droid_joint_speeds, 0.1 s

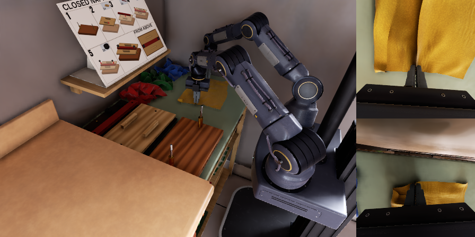R joints -2 53 -45 65 18 63 47, 565 -420 19, 0 0 -100, -99 -17 0, 2. L joints -35 72 4 53 -21 70 -33, 524 -151 18, 0 0 -100, -99 -17 0, 2. Torso joints 438. Base. Camera 161 797 680, 35 -71 -61, -89 -45 1

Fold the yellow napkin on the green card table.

[-0.06, -0.09, -0.04, -0.07, -0.05, 0.18, 0.07, 0.99, -0.01, -0.12, 0.03, -0.03, 0.00, 0.16, -0.10, 0.99, 0.001, 0.000, 0.000, 0.00]
